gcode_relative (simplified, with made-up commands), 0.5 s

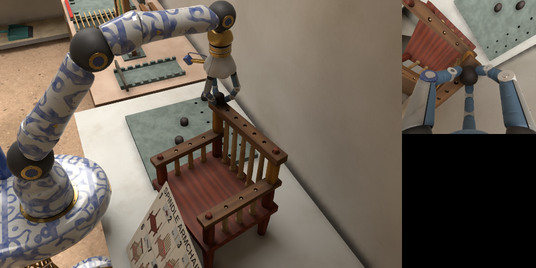R 594 29 391, 0 -1 -100, 90 43 0, 28, tips 0 -23 145, 19 10 145, -18 11 145. Base. Camera 228 -773 1064, 26 68 -68, 93 -37 -1

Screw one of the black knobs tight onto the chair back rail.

G91 G1 X-0.4 Y0.0 Z-0.2 A0.3 B-0.3 C-53.1 S13.1
M100 (middle) 0.1 -1.2 -0.1
